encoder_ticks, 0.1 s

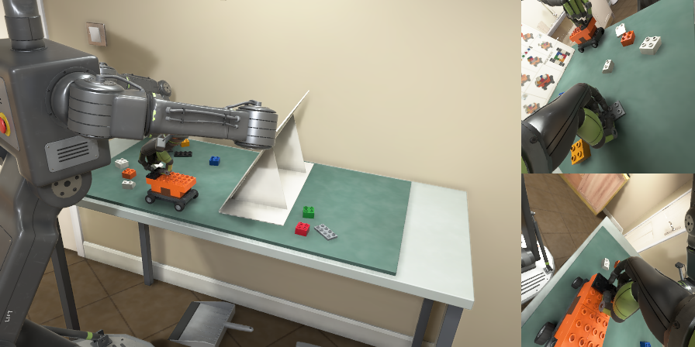R joints 77 29 -102 113 86 -41 -36, 326 37 90, 13 8 -99, -39 92 2, 8, tips 18 31 105, 18 63 106, 7 45 63, -10 43 56, -22 42 51. L joints 68 20 -75 8 108 -95 -132, 532 299 14, 0 0 -100, 44 90 0, 8, tips 18 -31 106, 18 -63 107, 7 -44 73, -10 -40 65, -21 -39 59. Torso joints 459. Base. Camera -330 -966 693, 66 60 -45, 69 -73 4
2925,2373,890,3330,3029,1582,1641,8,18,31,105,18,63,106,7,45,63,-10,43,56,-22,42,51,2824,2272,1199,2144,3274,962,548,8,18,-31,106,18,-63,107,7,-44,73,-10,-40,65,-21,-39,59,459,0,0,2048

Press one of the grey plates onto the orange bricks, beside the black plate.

2907,2373,875,3318,3016,1588,1631,0,19,38,104,19,55,105,7,45,63,-10,44,56,-21,42,51,2826,2268,1198,2134,3273,961,544,0,18,-37,104,19,-57,105,7,-44,71,-10,-40,63,-20,-39,57,458,0,0,2048
